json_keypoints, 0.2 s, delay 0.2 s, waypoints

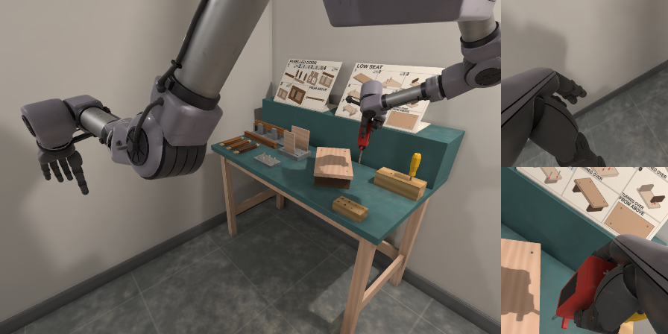R 254 -572 263, 13 1 -99, -3 -100 -1, 36, tips 7 21 123, 22 69 125, 5 73 125, -12 43 56, -28 40 51. L 592 425 335, 0 0 -100, -100 0 0, 96, tips 15 12 123, 26 -105 124, 5 -106 125, -16 -106 122, -40 -102 103. Base. Camera -154 489 669, 65 -60 -47, -70 -72 -4
{"right": {"points": [238.1, -573.2, 381.8, 254.8, -544.4, 263.2, 253.1, -600.0, 262.5], "thumb": [6.5, 20.6, 123.2], "index": [22.5, 69.1, 124.7], "middle": [5.0, 73.4, 125.3], "ring": [-11.8, 42.8, 56.0], "little": [-27.7, 40.0, 50.9]}, "left": {"points": [592.3, 424.8, 455.0, 534.2, 424.7, 335.0, 650.2, 424.7, 335.0], "thumb": [15.0, 12.0, 123.1], "index": [25.9, -105.4, 124.4], "middle": [5.0, -106.2, 125.3], "ring": [-16.1, -106.3, 121.7], "little": [-39.7, -102.0, 103.2]}, "base": [0.0, 0.0, 0.000]}

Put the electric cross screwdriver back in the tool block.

{"right": {"points": [161.5, -632.7, 382.6, 183.8, -616.9, 263.9, 171.5, -656.3, 263.5], "thumb": [11.6, 52.6, 113.2], "index": [21.5, 54.3, 120.1], "middle": [5.0, 55.8, 119.5], "ring": [-11.5, 41.9, 56.4], "little": [-27.4, 39.7, 51.1]}, "left": {"points": [592.2, 424.8, 454.6, 534.2, 424.8, 334.6, 650.2, 424.8, 334.6]}, "base": [0.0, 0.2, 0.000]}
